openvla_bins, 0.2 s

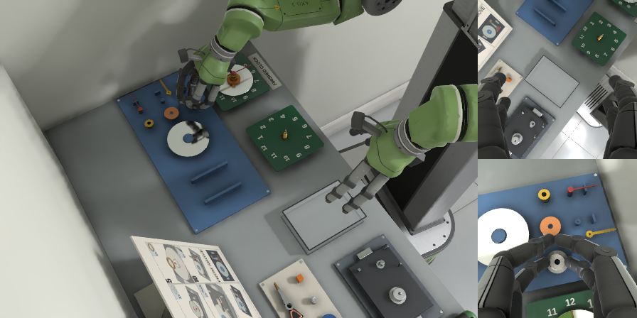R -119 -143 1234, -52 58 63, -35 -82 46, 0, tips 18 -10 144, 18 4 142, -18 17 147, -18 -18 147. L 204 16 957, -40 32 86, 38 -80 47, 126, tips 18 74 147, 18 -74 147, -18 -74 147, -18 74 147. Base. Camera 1054, 1 -49 -87

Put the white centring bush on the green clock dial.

128 123 119 128 128 128 0 128 128 128 128 128 128 128 128 128 128 128 128 128 128 128 128 128 128 255 128 128 128 128 128 128 128 128 128 128 128 128 128 128 128
